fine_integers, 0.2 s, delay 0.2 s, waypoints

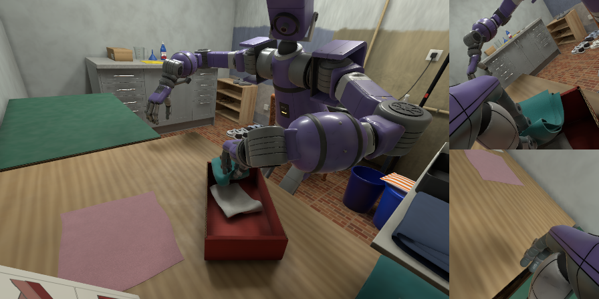R 498 -274 87, -1 -1 -100, 88 47 -2, 55, tips 15 12 124, 21 82 126, 4 82 125, -12 83 121. L 463 192 83, -8 -28 -96, 27 92 -29, 0, tips 16 -33 124, 22 -48 125, 4 -49 125, -12 -47 122. Base. Camera 793 562 406, -55 -70 -46, -81 58 8
49830,-27446,8734,-16197,-26822,215,5549,1466,1166,12432,2103,8189,12564,408,8240,12497,-1221,8323,12147,46267,19247,8341,-4292,-30372,4560,18,1556,-3322,12439,2233,-4778,12487,361,-4901,12499,-1247,-4731,12200,0,0,0

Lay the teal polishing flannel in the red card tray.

49825,-27444,8742,-16199,-26821,219,5665,1472,1173,12433,2089,8226,12588,364,8234,12472,-1223,8307,12145,47008,20769,7554,-3788,-30443,4807,0,1764,-5531,11648,1971,-3556,11973,461,-4475,12288,-1239,-4835,12183,-11,0,-1
